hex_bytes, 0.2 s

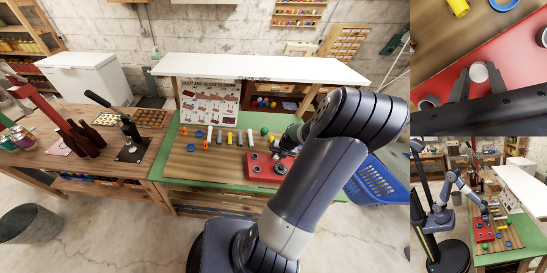R 387 624 431, 7 98 17, 93 0 -37, 31. Base. Camera 703, 0 73 68, 100 0 0

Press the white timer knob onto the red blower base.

7F280283C800800800FFF800800800
